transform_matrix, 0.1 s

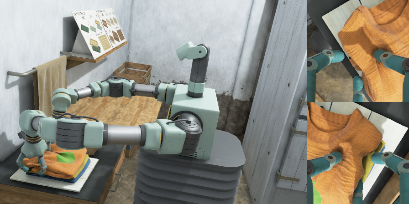R 628 -9 880, 10 16 -98, -10 -98 -17, 55, tips 0 -38 147, 29 17 147, -30 18 146. L 622 159 878, 8 -18 -98, 3 -98 18, 55, tips 0 38 147, 30 -17 146, -29 -17 146. Base. Camera 78 1097 1593, 9 -93 -35, -98 -14 11
right matrix: 0.990 -0.104 0.097 0.628 -0.118 -0.980 0.159 -0.009 0.078 -0.169 -0.983 0.880; gripper: 0.055; thumb: 0.000 -0.038 0.147; index: 0.029 0.017 0.147; middle: -0.030 0.018 0.146
left matrix: 0.996 0.028 0.083 0.622 0.042 -0.983 -0.177 0.159 0.077 0.180 -0.981 0.878; gripper: 0.055; thumb: 0.000 0.038 0.147; index: 0.030 -0.017 0.146; middle: -0.029 -0.017 0.146
base: 0.000 0.000 0.000

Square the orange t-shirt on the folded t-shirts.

right matrix: 0.991 -0.106 0.081 0.628 -0.119 -0.979 0.168 -0.015 0.062 -0.176 -0.982 0.881; gripper: 0.047; thumb: 0.000 -0.033 0.146; index: 0.024 0.014 0.146; middle: -0.026 0.015 0.145
left matrix: 0.997 0.030 0.072 0.622 0.043 -0.980 -0.192 0.163 0.065 0.195 -0.979 0.879; gripper: 0.043; thumb: 0.000 0.030 0.145; index: 0.022 -0.012 0.144; middle: -0.021 -0.013 0.144
